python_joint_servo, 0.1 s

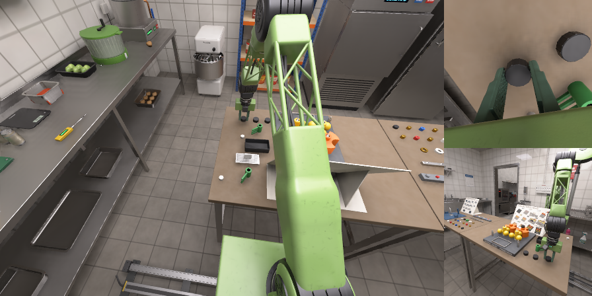R joints -13 52 97 0 32 10, 889 189 18, 0 0 -100, 5 -100 0, 34. Torso joints 715. Base. Camera 16 205 772, 64 9 -77, 13 -99 0
arm.servo_j([-0.224, 0.902, 1.689, -0.001, 0.552, 0.171])
arm.gripper.move(0.034)
torso.move(0.715)
base.move(0.000, 0.000, 0.000)

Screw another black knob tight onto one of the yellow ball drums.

arm.servo_j([-0.201, 0.862, 1.708, -0.002, 0.573, -0.026])
arm.gripper.move(0.000)
